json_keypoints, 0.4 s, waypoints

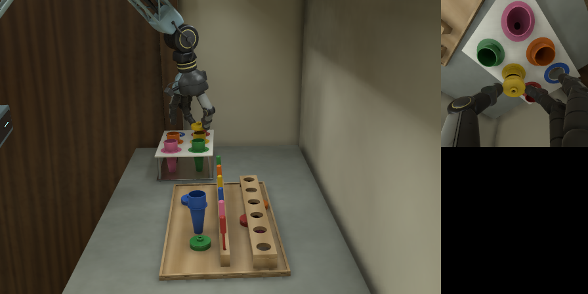R 743 189 153, 17 10 -98, -52 86 0, 43, tips 0 -35 175, 30 95 176, 0 31 177, -30 95 176. Camera 508 -1234 570, 20 92 -33, 98 -22 -2
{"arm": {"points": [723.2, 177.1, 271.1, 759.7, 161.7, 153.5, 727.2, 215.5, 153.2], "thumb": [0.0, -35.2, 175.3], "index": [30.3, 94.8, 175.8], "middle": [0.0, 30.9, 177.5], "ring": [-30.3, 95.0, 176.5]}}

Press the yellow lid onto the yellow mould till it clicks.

{"arm": {"points": [722.8, 175.7, 259.0, 755.6, 166.9, 141.4, 730.8, 207.9, 141.2], "thumb": [0.0, -30.2, 174.3], "index": [30.3, 95.1, 175.4], "middle": [0.0, 23.6, 176.0], "ring": [-30.3, 94.9, 176.6]}}
